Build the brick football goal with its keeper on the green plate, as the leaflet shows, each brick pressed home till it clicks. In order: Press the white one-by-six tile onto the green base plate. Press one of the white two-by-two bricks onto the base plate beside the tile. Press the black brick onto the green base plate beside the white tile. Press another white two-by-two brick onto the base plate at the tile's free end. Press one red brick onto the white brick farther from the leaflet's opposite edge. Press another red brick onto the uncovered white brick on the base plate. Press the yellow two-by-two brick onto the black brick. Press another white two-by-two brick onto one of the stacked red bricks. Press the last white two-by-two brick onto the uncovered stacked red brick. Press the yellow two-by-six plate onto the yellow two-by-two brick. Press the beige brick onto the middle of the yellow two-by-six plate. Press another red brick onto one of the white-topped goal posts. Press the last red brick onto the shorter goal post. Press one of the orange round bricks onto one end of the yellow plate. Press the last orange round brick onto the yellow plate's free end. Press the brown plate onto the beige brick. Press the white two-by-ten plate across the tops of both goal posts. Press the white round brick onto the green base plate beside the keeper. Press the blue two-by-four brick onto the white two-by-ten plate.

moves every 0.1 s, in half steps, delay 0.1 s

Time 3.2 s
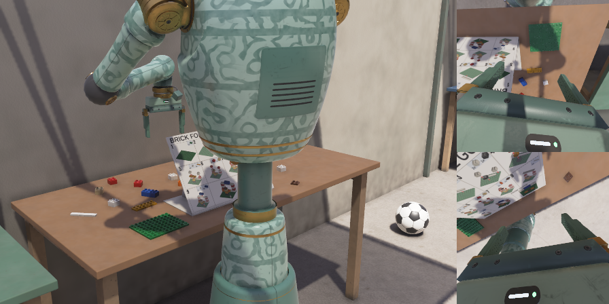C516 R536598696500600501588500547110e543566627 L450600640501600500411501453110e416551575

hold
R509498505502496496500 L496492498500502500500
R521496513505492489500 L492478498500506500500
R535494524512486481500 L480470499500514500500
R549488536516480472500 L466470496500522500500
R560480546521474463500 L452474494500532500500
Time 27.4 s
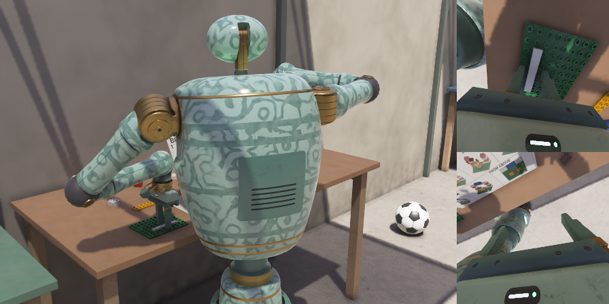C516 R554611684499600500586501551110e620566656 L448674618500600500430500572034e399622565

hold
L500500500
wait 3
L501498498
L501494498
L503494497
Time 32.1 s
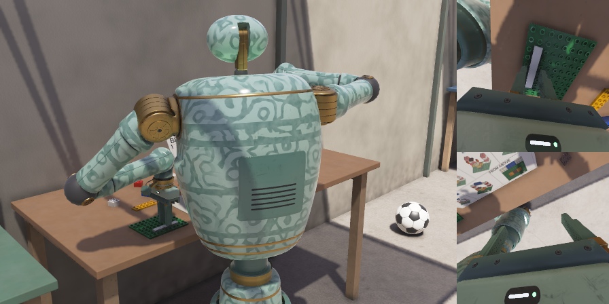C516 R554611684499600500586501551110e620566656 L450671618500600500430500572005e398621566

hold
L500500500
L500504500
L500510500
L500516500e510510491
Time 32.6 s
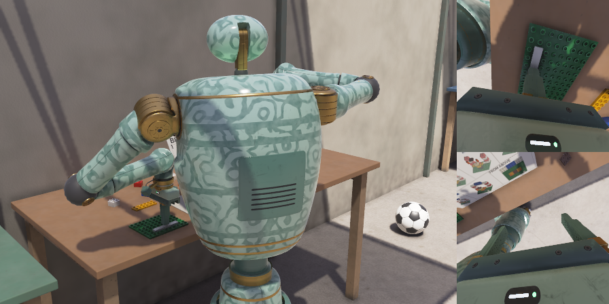C516 R554611684499600500586501551110e620566656 L449672618500600500430500572000e398621566

L500518500
L501518498
L501524498
hold
hold
L501508498
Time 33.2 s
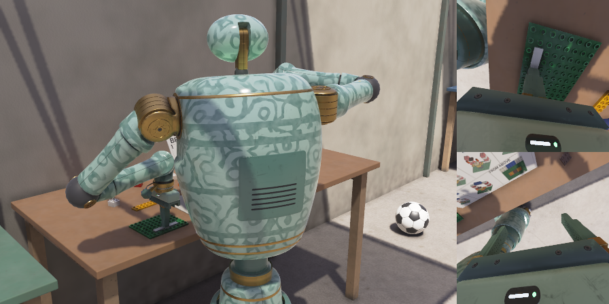C516 R554611684499600500586501551110e620566656 L449674618500600501430499572000e400622565

L501496498
L501488498
L498480499
L494474504
L487470513500498500540
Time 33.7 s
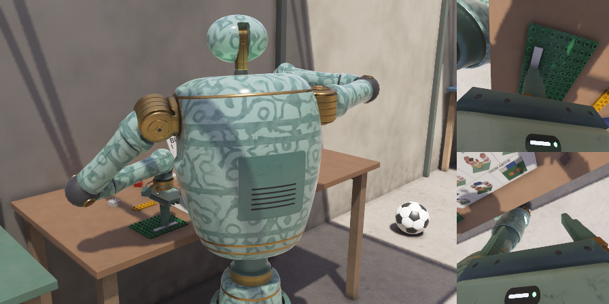C516 R554611684499600500586501551110e620566656 L449671618500600500430500572000e398621566

L470472528500496500540
L451476545500496500540
L436482559500496500517e490482518
L426488568500494500500e494488519
L423494573500494500500e498490525
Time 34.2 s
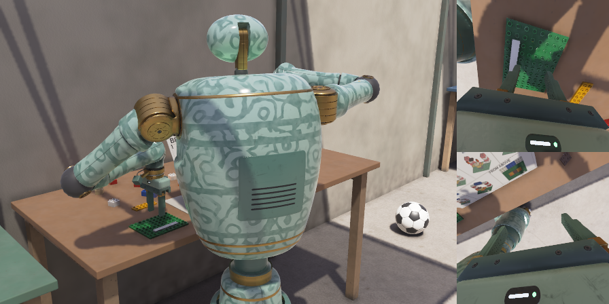C516 R554611684499600500586501551110e620566656 L437665629500600500428500569050e395616571

L423496573500494500500e501492528
L423500573502494501500
L423502573502494501500
L421504572501494503500
L421506572501494503500
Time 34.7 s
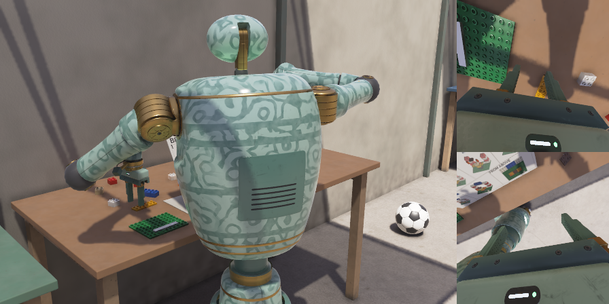C516 R554611684499600500586500551110e620566656 L415665650501600499424501565050e396614581

L422506575502494501500
L425506574502494501500
L435508561501494503500
L448506548
L463504534503498503500
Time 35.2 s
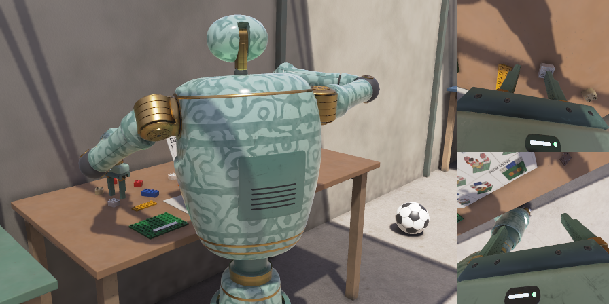C516 R554611684499600500586500551110e620566656 L397667667501600499421502561050e402610595

L476502521
L485502512501498503500
L494500506
hold
hold
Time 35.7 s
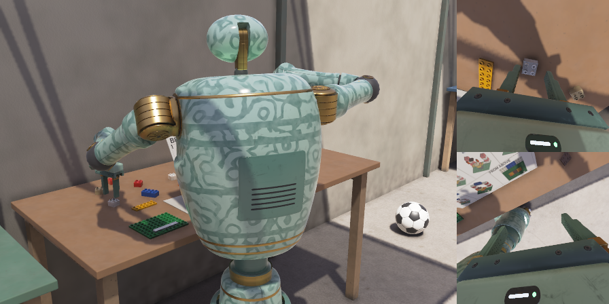C516 R554611684499600500586501551110e620566656 L391668673500600500420500560050e405607602

hold
L507512498500498500500
L513526498500496500500
L511532498500496500500
L504530499
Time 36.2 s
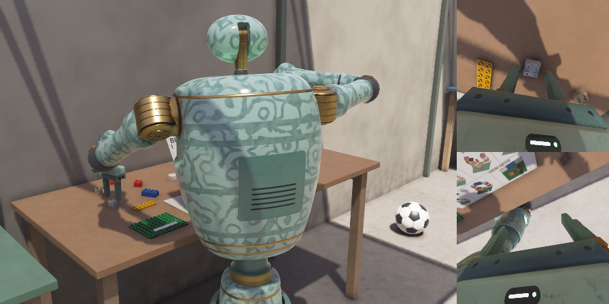C516 R554611684499600500586501551110e620566656 L393672673500600500418500558050e406609602

L500522500
L501512498
hold
hold
hold
L500500500500500500471
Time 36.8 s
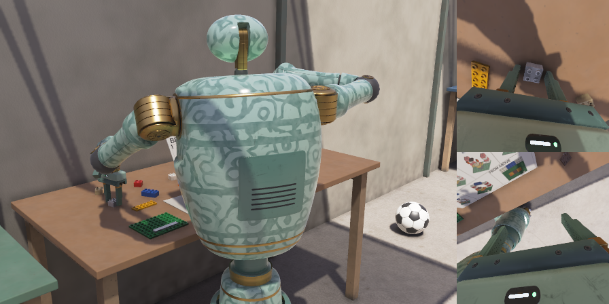C516 R554611684499600500586501551110e620566656 L393676673500600500418500558050e407610602

hold
hold
hold
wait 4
L501498498
hold
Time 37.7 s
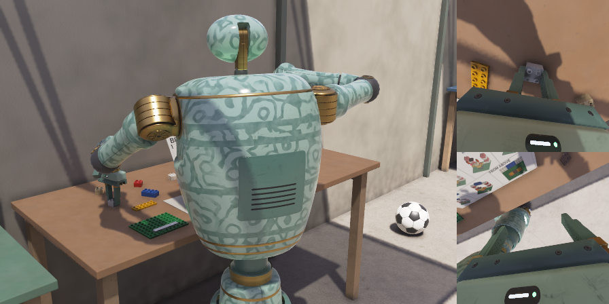C516 R554611684499600500586501551110e620566656 L393676673500600500418500558030e407610603

hold
L501482498
L504466495
L513460479500502500500
L529460459500504500500
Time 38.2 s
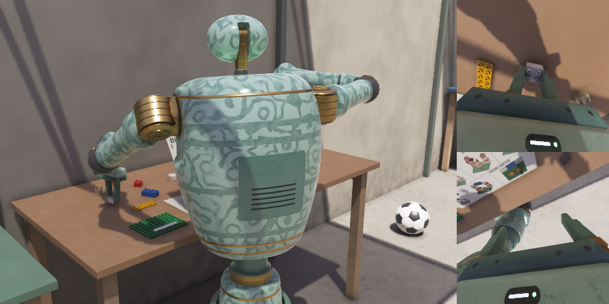C516 R554611684499600500586501551110e620566656 L394670671499600500419499558030e404610599

L543464436500504500500
L551472422498506499500
L557480418499508497500
L560484417497506497500
L560490415497506497500
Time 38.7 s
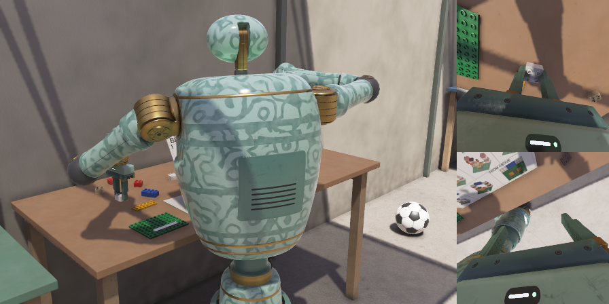C516 R554611684499600500586501551110e620566656 L408662651499600501422499562030e394612579

L558494414498508499500
L558496414498508499500e484498442
L560498415499506497500e489498446
L560502415499506497500e489494450
L558504414498506499500e493494453
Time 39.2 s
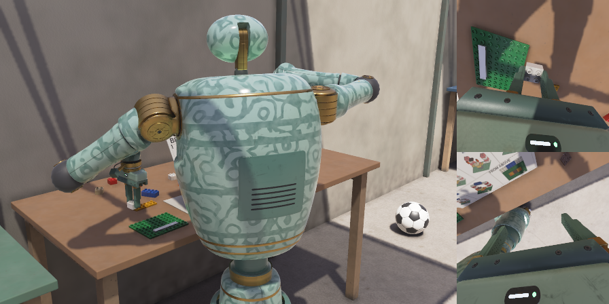C516 R554611684499600500586501551110e620566656 L424661628500600501426499567030e390611563

L558510414498506499500
L557514418498506499500
L549518430498506499500
L537522445498506499500
L525524464
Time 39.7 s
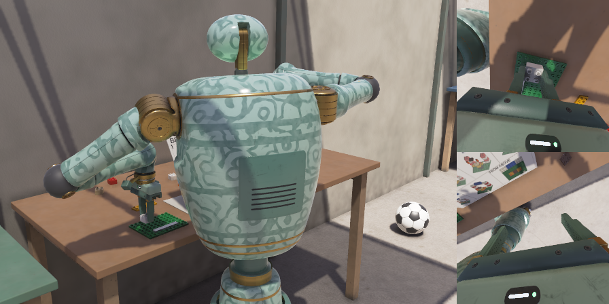C516 R554611684499600500586501551110e620566656 L437665608499600500430499571030e390611553

L513524481
L507518492
L503512499
L500506500
hold
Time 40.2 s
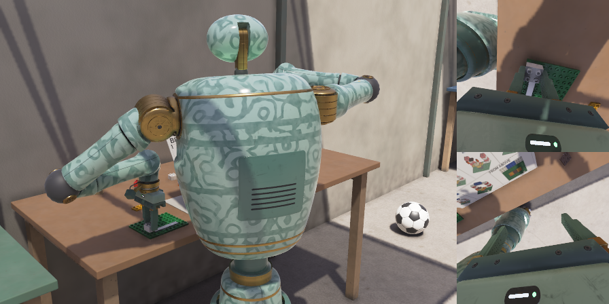C516 R554611684499600500586501551110e620566656 L439670606500600500430500572030e391613551

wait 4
L499504497
L499508496
L499506497
L500504500
L502508501
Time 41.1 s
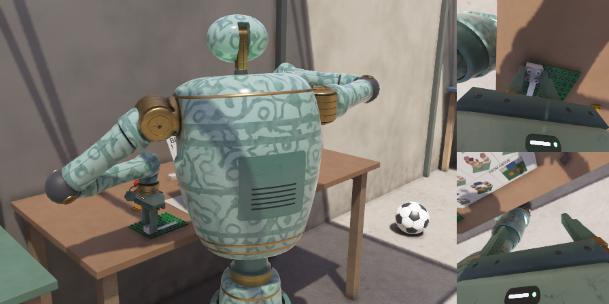C516 R554611684499600500586501551110e620566656 L439671605500600500430500572030e392613550

L504510501
L502510501
L500510500
hold
hold
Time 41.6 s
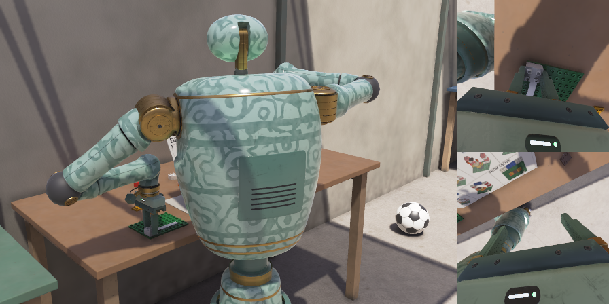C516 R554611684499600500586501551110e620566656 L439673605500600500430500572030e392614550

hold
L500510500
L500512500
hold
hold
R509508503501498498500 L500502500
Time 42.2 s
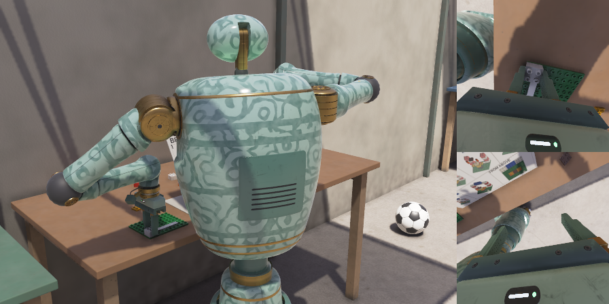C516 R554611684499600500586501551110e620566656 L439674605500600500430500572030e393615550

R525518508501496498500 L500498500500500500520
R542522514500492500500
R558524517500490500500 L501496498
R573528522500488500500 L501484498
R582530527500486500460 L500472500
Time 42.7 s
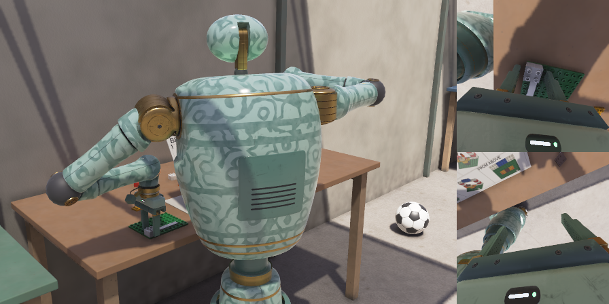C516 R564617688500600500583500556110e627569650 L439673605500600500430500572050e392614550

R585530529500486500460 L496458501
R586532527500486500460 L488446504e481476506
R586534527502486501480 L468444508e477464501
R585536529503486499500 L445448513
R583540528501486498500 L433458518
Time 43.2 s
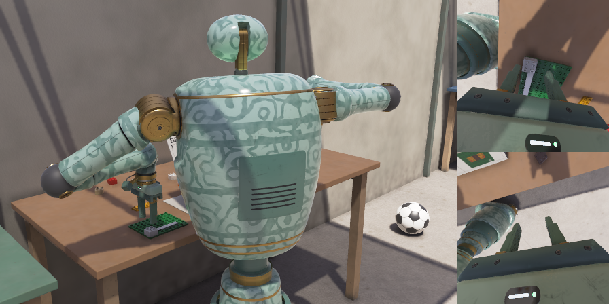C516 R588626696499600500574501567050e635571640 L434660607500600500430500572050e386605551

R580542527500486500500 L428468520
R580546525502486501500 L435476518
R578550524503486499500 L447484514
R576556526501488498500 L463488509
R570564524501488498500 L477490505
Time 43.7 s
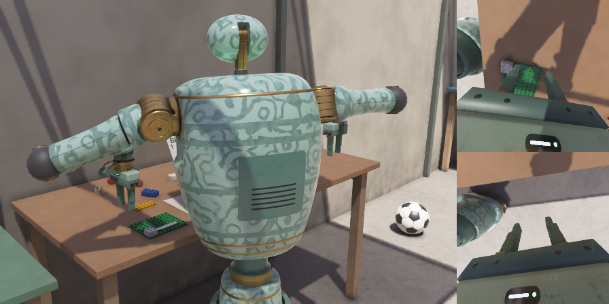C516 R608638702500600500566500575050e637572637 L418654611500600500430500572050e382595548

R563574521500488500500 L489496502
R553578518502490501500 L496498501
R536576512503494499500
R521566507
R508548503500498500500
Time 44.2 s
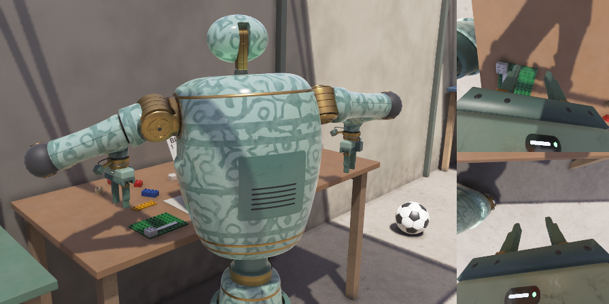C516 R625659708500600500558500581050e633579641 L415652612499600500430500572050e382594548

R502530501
R500516500
hold
L501500498501500498500
hold
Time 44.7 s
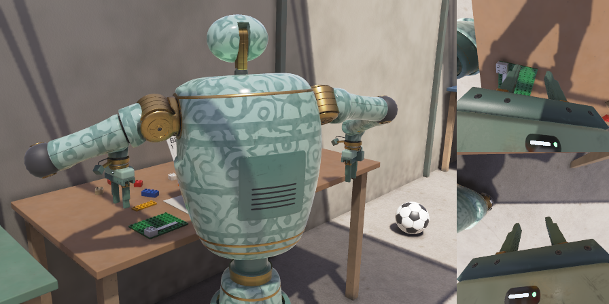C516 R626665708500600500558500582050e632581642 L415652612499600500430500572050e382594548

R498498499
hold
B501497505
B502491513
B504484522
